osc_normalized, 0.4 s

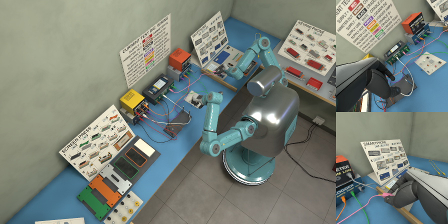R 568 -83 145, 61 26 -75, 38 -92 -1, 0, tips 16 36 124, 16 56 126, 7 44 63. L 469 309 224, 0 -3 -100, -100 -6 0, 11, tips 15 -28 125, 15 -66 125, 6 -43 74. Base. Camera 76 1067 1474, 35 -40 -85, -77 -64 -1

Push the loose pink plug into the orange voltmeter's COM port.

[0.056, -0.019, 0.074, 0.000, 0.001, -0.049, 1.00, 0.000, 0.000, 0.000, 0.000, 0.000, 0.000, 0.000, 0.000, 0.000, 0.000, 0.000, 0.000, 0.000, 0.000, 0.000, 0.77, 0.000, 0.000, 0.000, 0.000, 0.000, 0.000, 0.000, 0.000, 0.000, 0.000, 0.000, 0.000]
